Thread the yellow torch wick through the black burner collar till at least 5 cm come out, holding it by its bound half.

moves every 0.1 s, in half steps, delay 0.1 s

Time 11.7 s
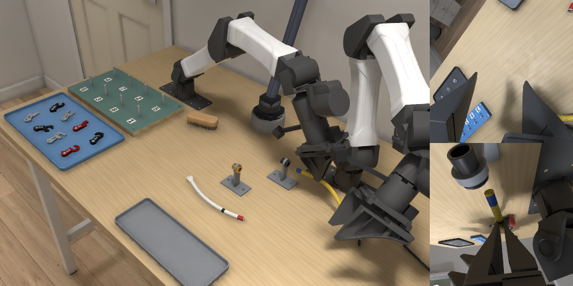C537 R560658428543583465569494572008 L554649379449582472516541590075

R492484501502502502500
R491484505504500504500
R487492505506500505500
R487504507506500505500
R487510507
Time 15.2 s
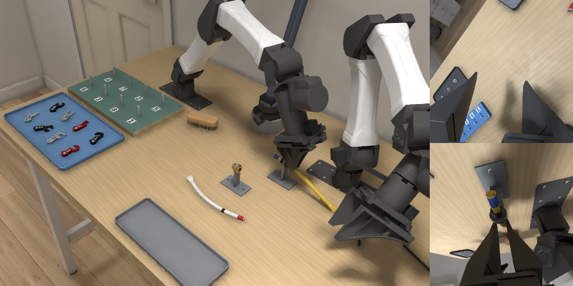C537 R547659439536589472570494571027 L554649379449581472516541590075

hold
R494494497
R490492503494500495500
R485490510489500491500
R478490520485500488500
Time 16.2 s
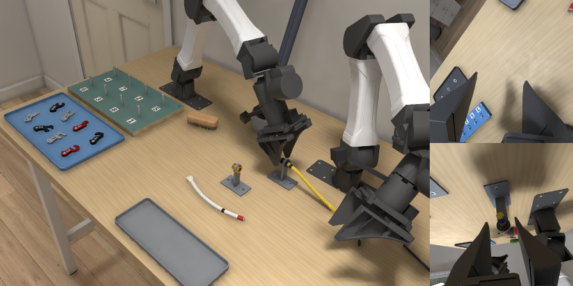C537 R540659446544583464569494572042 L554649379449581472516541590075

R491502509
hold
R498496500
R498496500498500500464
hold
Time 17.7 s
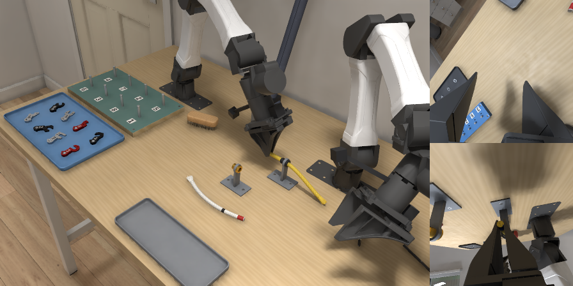C537 R533660453544583464569494572008 L554649379449581472516541590075

R482496516
R489498509
hold
hold
hold
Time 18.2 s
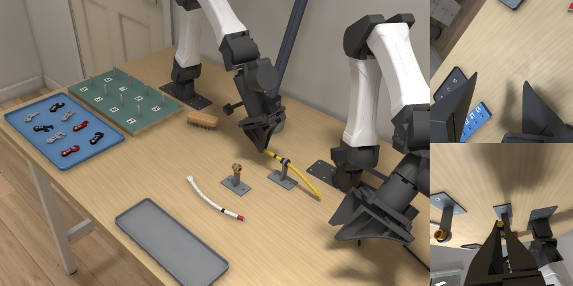C537 R530660456543583464570494572008 L554649379449581472516541590075

R498496500500498498537
hold
hold
R500496500
R498492502
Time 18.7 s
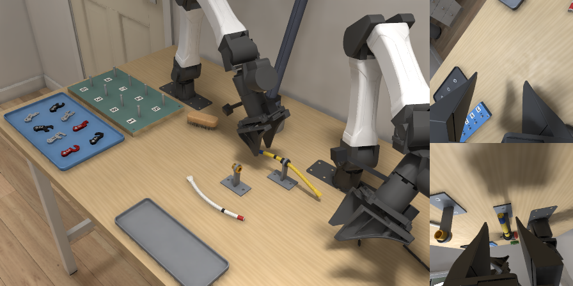C537 R530660456544583465569494572045 L554649379449581472516541590075

R487474509
R480452520
R467426526
R462412530498500500500
R465418526
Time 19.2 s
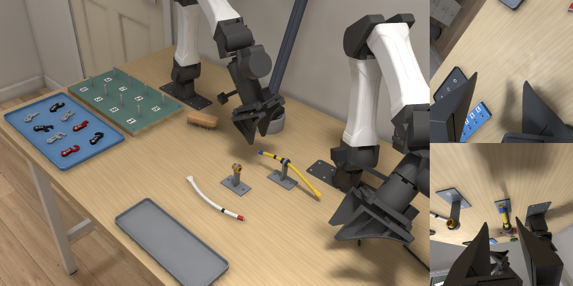C537 R525651459544583465569494572045 L554649379449581472516541590075

R475438523
R484466514
hold
hold
hold
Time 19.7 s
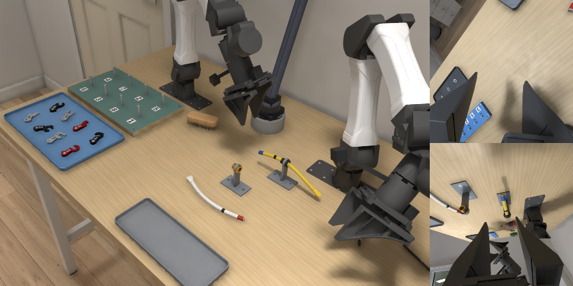C537 R521642463544583465569494572045 L554649379449581472516541590075

hold
hold
hold
hold
hold
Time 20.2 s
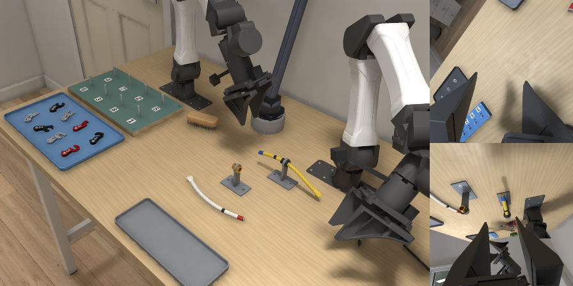C537 R521642463544583465569494572045 L554649379449581472516541590075

hold
hold
hold
hold
hold
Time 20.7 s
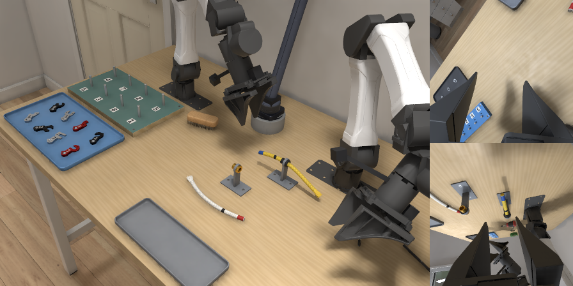C537 R521642463544583465569494572045 L554649379449581472516541590075

done
